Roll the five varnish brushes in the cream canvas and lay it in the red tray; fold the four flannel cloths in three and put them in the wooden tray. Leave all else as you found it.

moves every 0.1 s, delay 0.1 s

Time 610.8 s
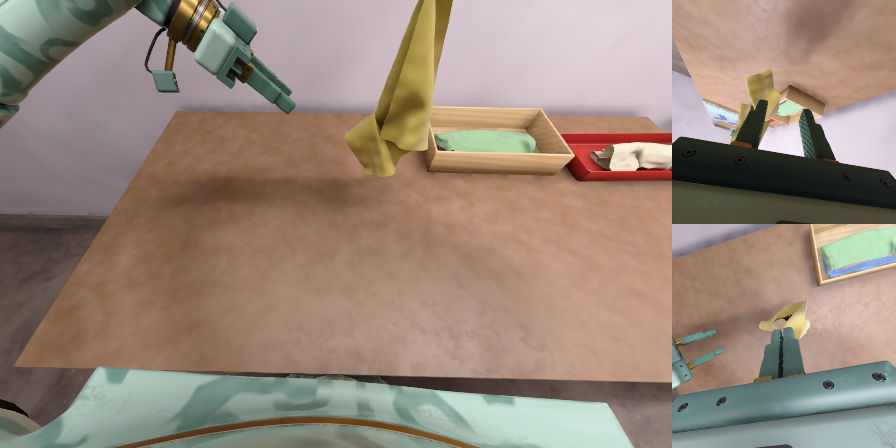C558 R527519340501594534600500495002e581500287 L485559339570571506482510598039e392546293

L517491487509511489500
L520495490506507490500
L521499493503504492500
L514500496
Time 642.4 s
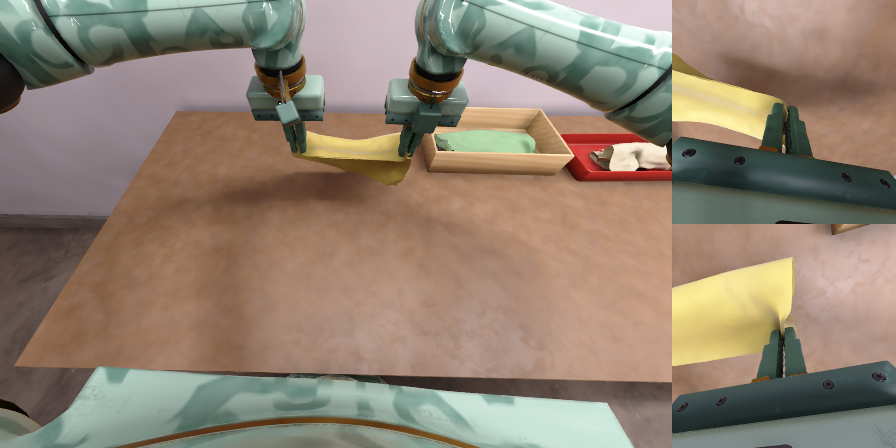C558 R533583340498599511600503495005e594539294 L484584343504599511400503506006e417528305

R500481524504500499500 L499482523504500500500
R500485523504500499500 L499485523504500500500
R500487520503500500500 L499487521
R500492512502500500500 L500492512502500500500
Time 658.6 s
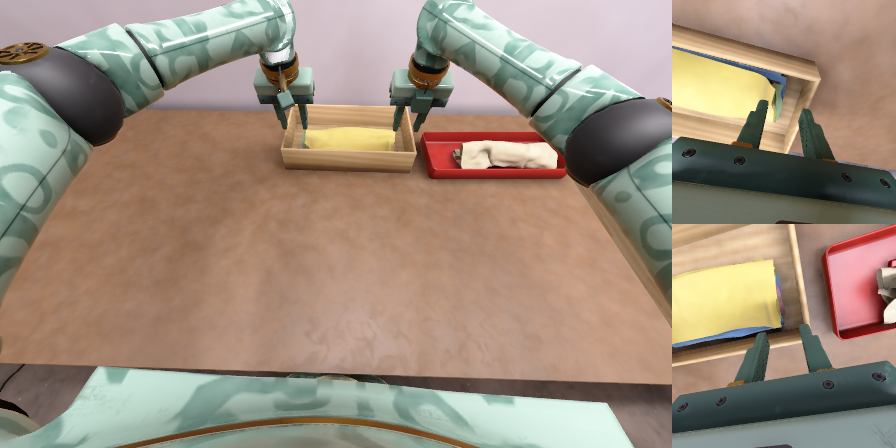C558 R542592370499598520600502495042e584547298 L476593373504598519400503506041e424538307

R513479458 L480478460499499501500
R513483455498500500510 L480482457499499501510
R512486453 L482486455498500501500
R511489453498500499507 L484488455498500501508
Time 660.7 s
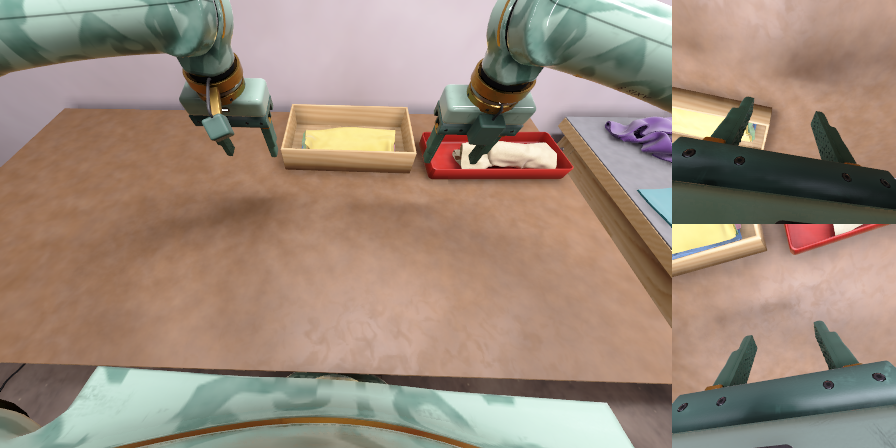C558 R551581331501598517600500495070e611539283 L463581335501598517400500505070e397527295

hold
hold
hold
hold
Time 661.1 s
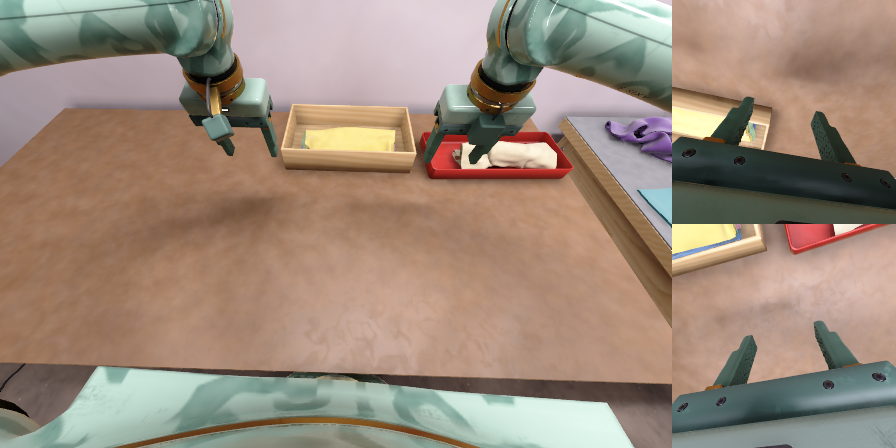C558 R551581331501598517600500495070e611539283 L463581335501598517400500505070e397527295

done
